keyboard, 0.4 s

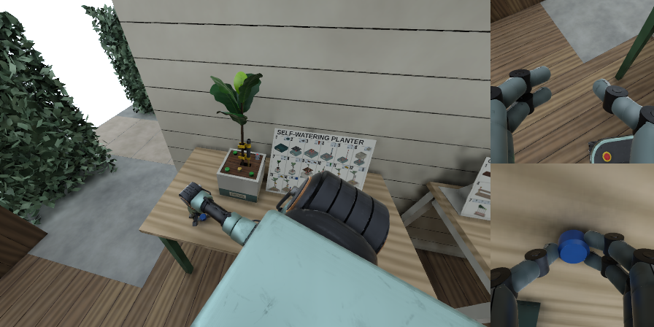R -203 767 440, -1 98 18, -100 -1 -4, 23, tips 0 -21 145, 12 19 146, -12 19 146. L -349 646 -138, -60 63 49, 69 11 71, 42, tips 0 30 146, 12 -29 147, -12 -29 146. Base. Head -56 43. Camera 1601, 0 69 73, 100 0 0

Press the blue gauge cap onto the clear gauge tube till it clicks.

R> d38 r8 w1 k1 q2 l4 x15
